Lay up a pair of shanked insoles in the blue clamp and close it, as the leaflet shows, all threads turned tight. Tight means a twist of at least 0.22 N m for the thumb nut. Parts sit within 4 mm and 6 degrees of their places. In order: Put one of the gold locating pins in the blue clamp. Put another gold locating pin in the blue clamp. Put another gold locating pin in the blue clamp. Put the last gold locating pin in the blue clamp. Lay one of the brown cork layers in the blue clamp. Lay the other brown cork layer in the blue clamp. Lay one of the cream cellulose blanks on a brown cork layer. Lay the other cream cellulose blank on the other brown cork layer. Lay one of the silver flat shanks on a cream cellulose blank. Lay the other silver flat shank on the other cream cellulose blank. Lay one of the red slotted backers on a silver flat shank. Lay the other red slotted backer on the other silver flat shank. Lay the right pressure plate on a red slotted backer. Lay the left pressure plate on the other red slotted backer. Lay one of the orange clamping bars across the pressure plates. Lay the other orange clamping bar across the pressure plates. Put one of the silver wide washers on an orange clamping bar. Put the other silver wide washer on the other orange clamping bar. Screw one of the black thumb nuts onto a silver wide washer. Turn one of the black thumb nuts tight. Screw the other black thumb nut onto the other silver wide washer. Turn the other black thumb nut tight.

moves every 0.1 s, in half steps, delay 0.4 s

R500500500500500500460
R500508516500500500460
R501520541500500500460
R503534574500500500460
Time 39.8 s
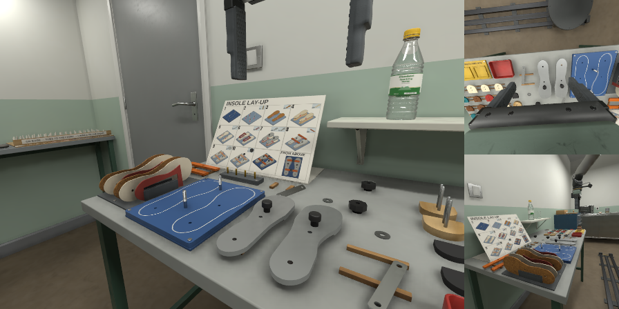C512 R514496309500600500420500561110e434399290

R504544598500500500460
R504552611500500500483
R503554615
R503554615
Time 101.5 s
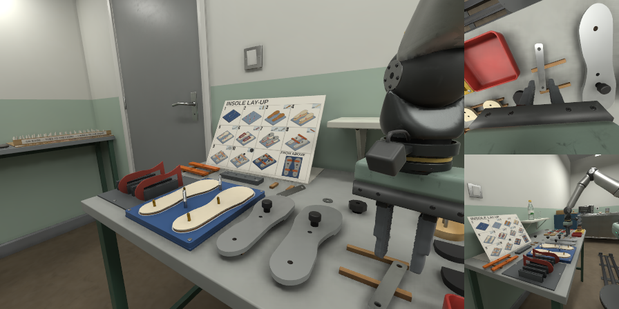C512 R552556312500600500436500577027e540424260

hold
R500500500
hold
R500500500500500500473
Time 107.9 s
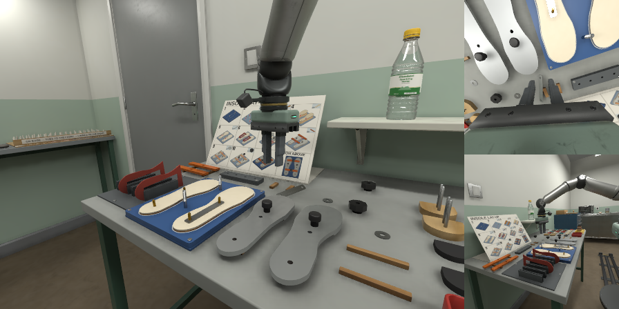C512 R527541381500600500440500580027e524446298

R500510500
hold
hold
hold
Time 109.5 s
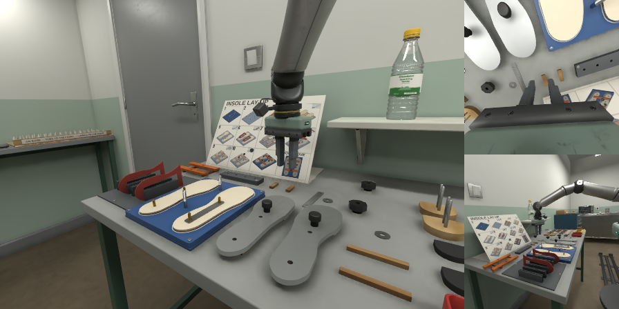C512 R536542389503600505436498577027e524453301

R518580535509482492500e502578514
R507578513505494497500
R503566502
R500542500500500500500
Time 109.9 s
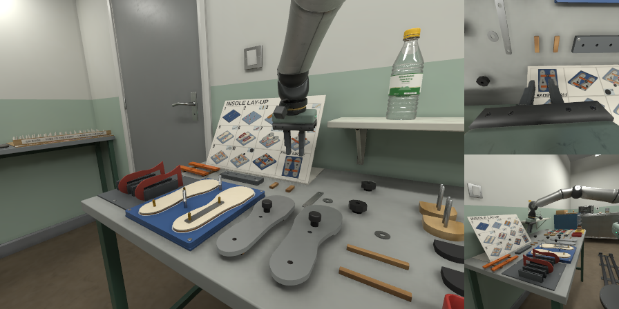C512 R548541408513596525413499550027e522465307

R498530499
hold
hold
hold
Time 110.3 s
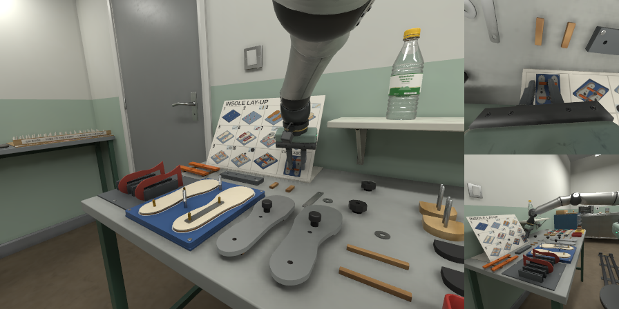C512 R550554413515594531410500543027e522477309

hold
R497508498
R495494491
R483478476
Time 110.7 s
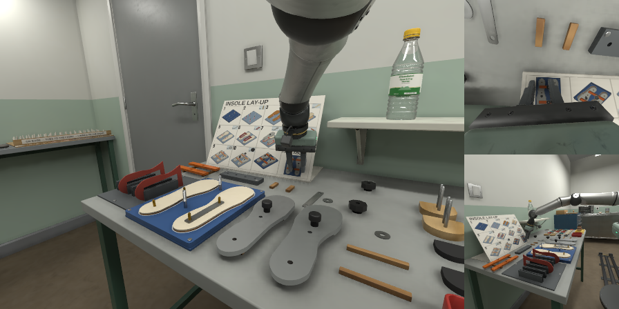C512 R550555413516594531410501543027e522477309

R476468456498502503500
R482482420487512510500
R494502385475524519500
R503510370468530521500
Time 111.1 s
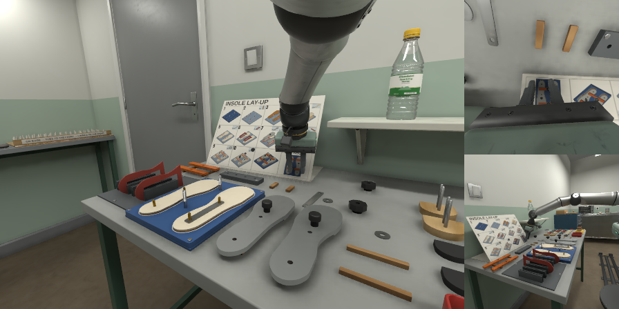C512 R550556412515594530410501543027e523476309

R505516374467530522500
R504522404474524517500e532492472
R502526443483516512500
R500520474
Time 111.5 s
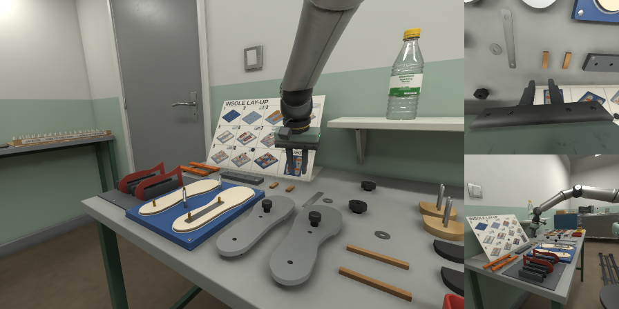C512 R547552392510598518416499554027e530456299

hold
hold
hold
hold
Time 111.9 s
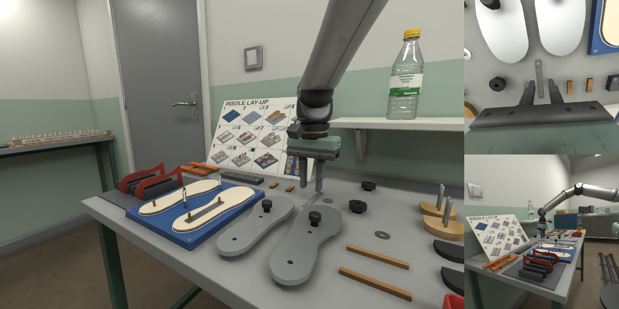C512 R547556375501600501425500566027e535455295

hold
R500516500
R500532500
R500532500
R500522500
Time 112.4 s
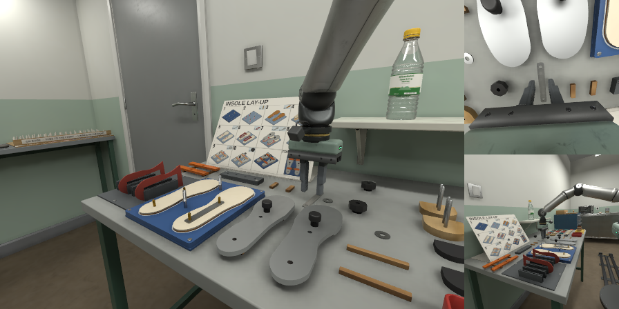C512 R548557374500600500425500566027e535456295

hold
R500504500
hold
hold
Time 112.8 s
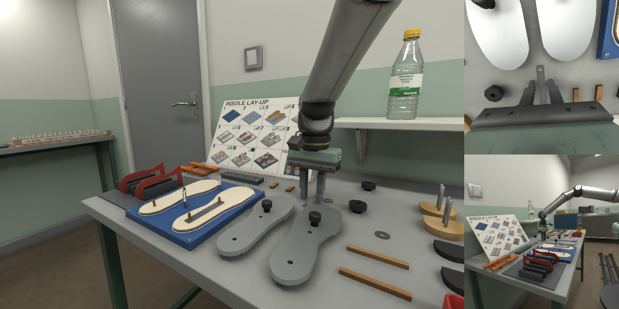C512 R547563374500600500425500566027e535459296

R500502500500502500473
hold
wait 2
R500488500
R500464500
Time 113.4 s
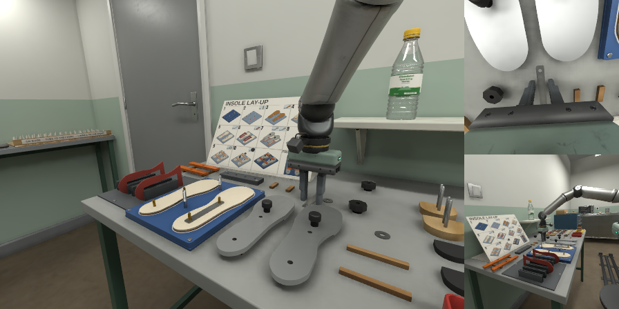C512 R548563374500600500426500567015e535459296

R497432500
R493402499
R467400500499498502500
R428424497e473442486
R398456496498498499500e464450494
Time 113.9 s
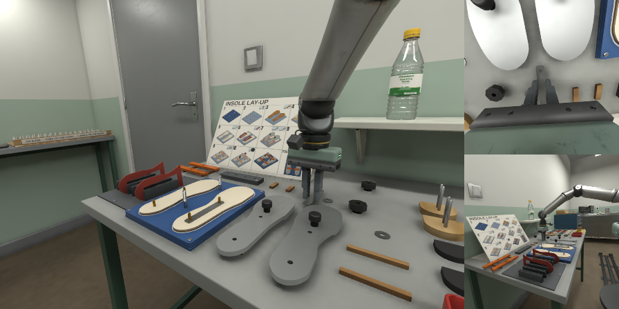C512 R547560374500600500426500567015e535457296

R384482495500496500500
R377496497
R377500497500498500500
R378500496500498500500
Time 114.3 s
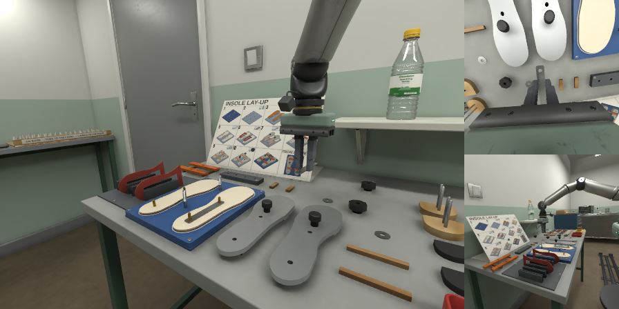C512 R540541374500600500425500566015e531444292

R378500496500496500500
R378500496e451488517
R376500496500498500500
R377500494499496502500
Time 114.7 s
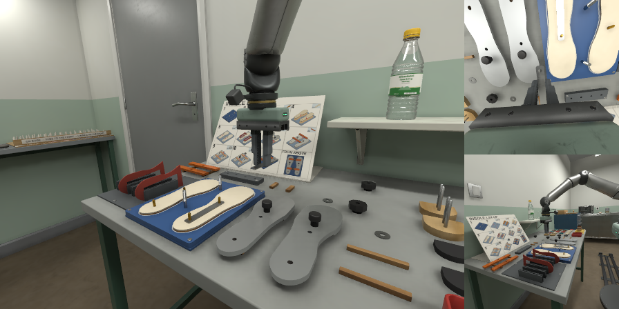C512 R513539373500600500424500565015e520436293

R378500496
R388518496500498500500
R406546497502498501500
R436564498
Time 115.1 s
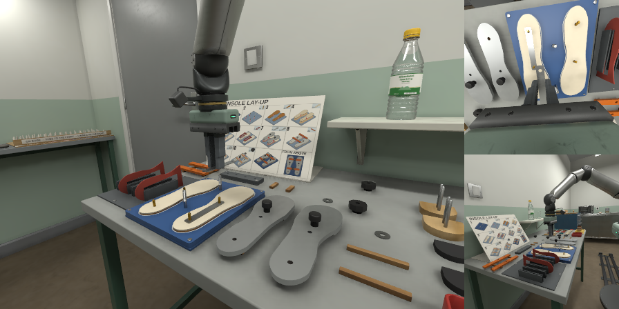C512 R486539371500600500423500563015e508433297

R472564500e486538527
R493546499e498530519
R500520500
hold
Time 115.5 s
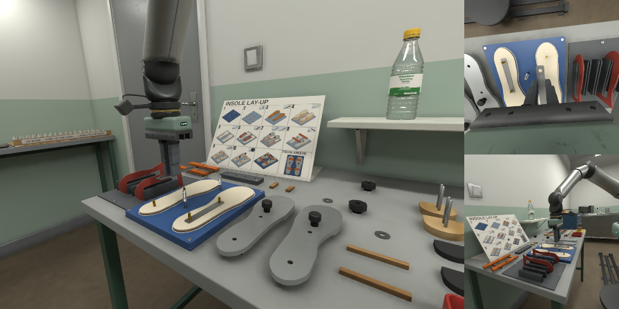C512 R462543370500600500421500561015e495435303

hold
hold
R503506500
R503510500501500498500
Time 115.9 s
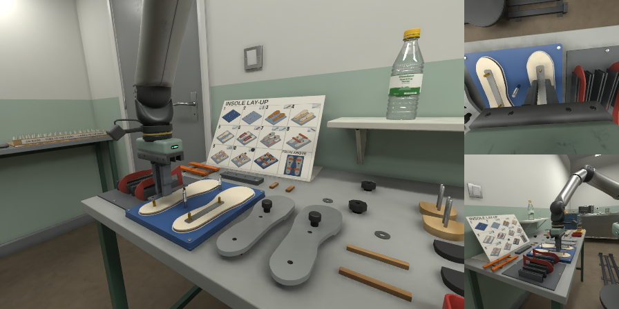C512 R458553370500600500421499561015e494440306

R502512501
R499512502
R500514503500498500500
R502512504
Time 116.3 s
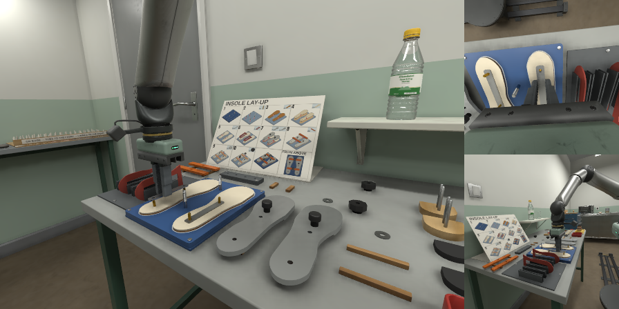C512 R459554370500600500421499561015e494441306

R502510501
R500508500
R500506500
hold
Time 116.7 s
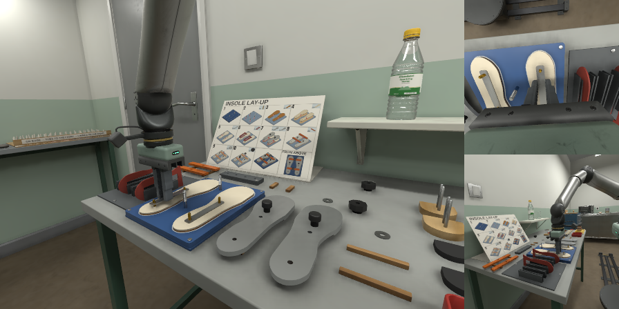C512 R459557371500600501421500561015e493442307

hold
R501500498500500500510
R501500498500500500509
hold
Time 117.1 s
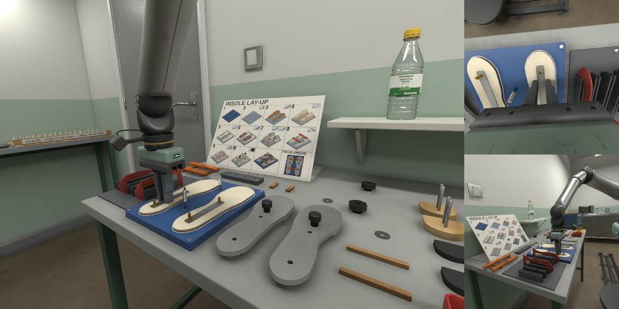C512 R459558371500600501420500561015e493443308

hold
R499486502
R499462502
R498440499501490496500
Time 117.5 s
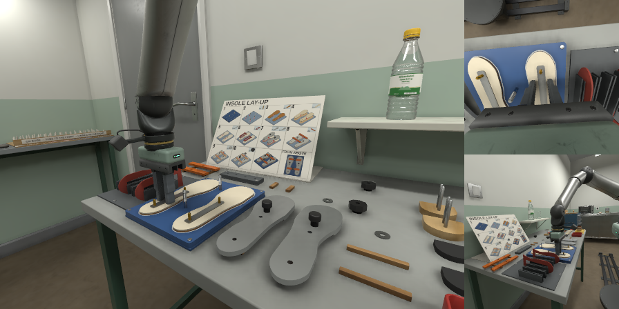C512 R459558371500600501421500561024e493443308

R495426496503476487500
R491438495503462477500e471462479
R491466495504454470500e460476489
R491488495505450468500e454484494
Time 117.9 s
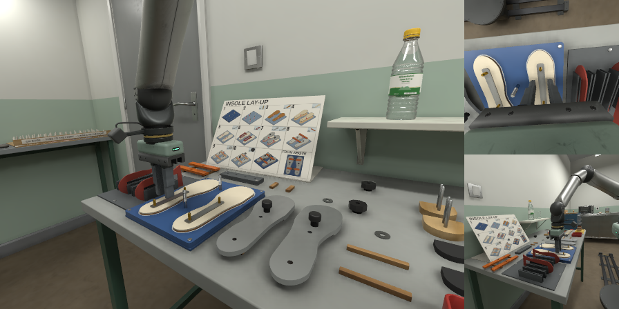C512 R459553371501600501420500560024e493441307

R488494496503448467500e452488496
R488496496502448466500e451492497
R488496496500450464500e451496497
R487496494499452463500e453500498
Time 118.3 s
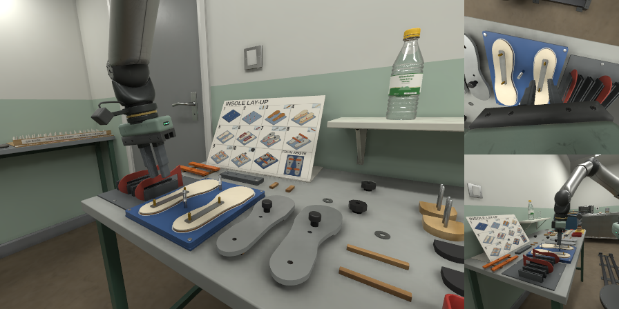C512 R457542370518598507407514534024e487433303

R487498494494452462500
R487498494493454461500
R485498496493456461500
R485498496491456460500
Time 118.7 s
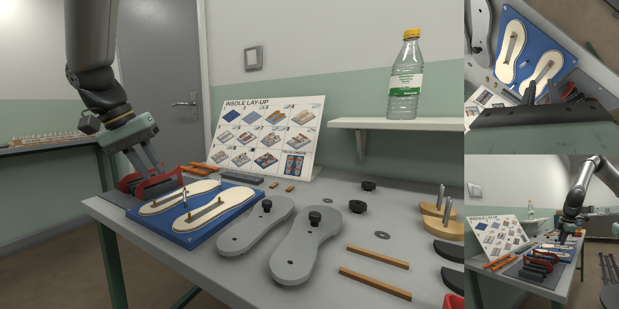C512 R454541369540589520410542493024e474431302

R487498494488456457500
R484496495488458457500
R484496495488460457500
R482496494488462454500
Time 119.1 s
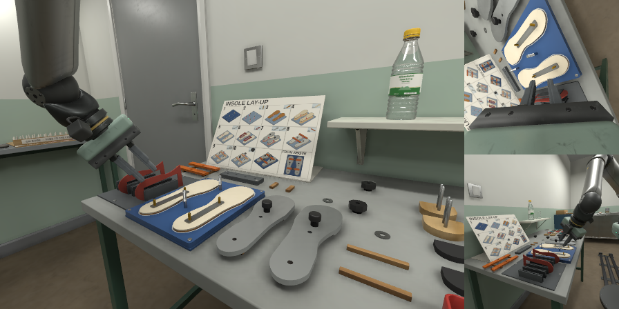C512 R451540368554578530430562465024e466432302

R481496495486462453500
R481496495484464452500
R482496496484466452500
R481496495484468452500
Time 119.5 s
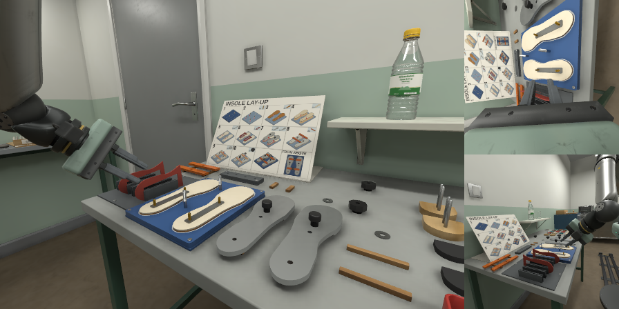C512 R448539367566562543468575441024e456435301

R481496495486470450500
R481496495485470448500e461528497
R481496495485472448500
R481496495485476448500
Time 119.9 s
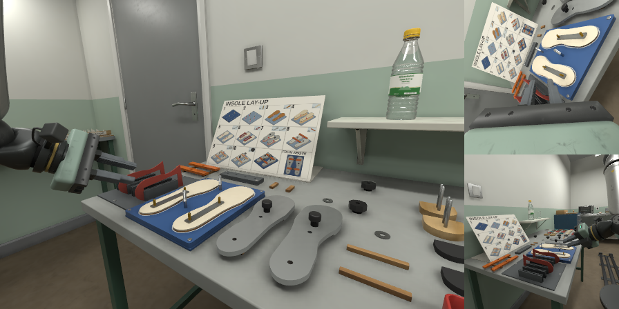C512 R444539366571542556514570430024e446440301

R479498494485478445500
R479500494486480443500
R479502494489482443500
R476526499490486451500
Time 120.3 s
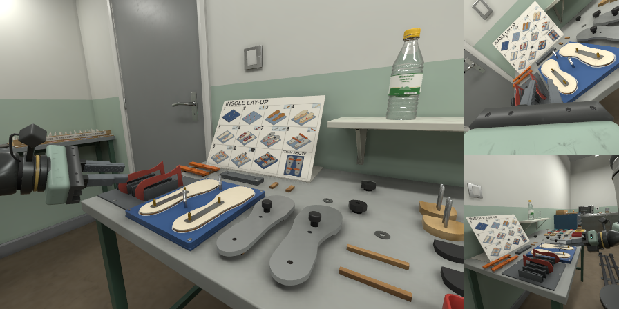C512 R440537365570521568553549431024e437446300

R471562508491490463500
R480578522494494475500
R502574540499498489500
R522552550
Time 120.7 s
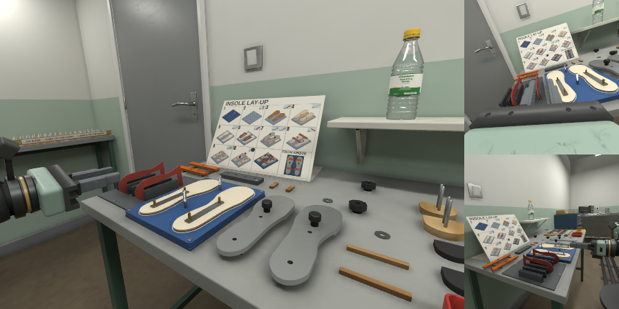C512 R435538363564499577576514437024e427454297

R533524552e524530524
R535504546e527508521
R530498539e523500516
R520498526
